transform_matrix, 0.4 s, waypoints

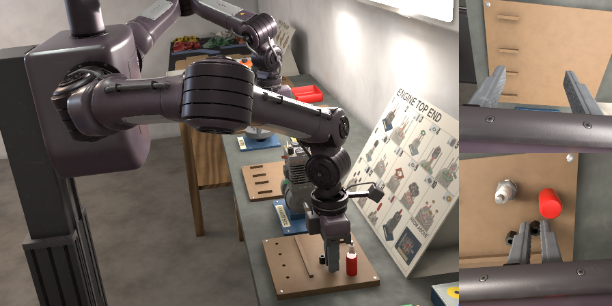R 484 -251 24, 0 0 -100, 1 -100 0, 11. L 454 254 129, 0 0 -100, 100 1 0, 69. Base. Camera 278 -1108 630, 3 93 -38, 99 -8 -11
right matrix: 1.000 0.010 0.002 0.484 0.010 -1.000 0.003 -0.251 0.002 -0.003 -1.000 0.024; gripper: 0.011
left matrix: -0.012 1.000 0.002 0.454 1.000 0.012 -0.001 0.254 -0.001 0.002 -1.000 0.129; gripper: 0.069
base: 0.000 0.000 0.000

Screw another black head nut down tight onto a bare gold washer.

right matrix: 0.902 0.431 -0.004 0.487 0.431 -0.902 -0.001 -0.212 -0.004 -0.001 -1.000 0.081; gripper: 0.001
left matrix: -0.010 1.000 0.002 0.454 1.000 0.010 -0.001 0.253 -0.001 0.002 -1.000 0.129
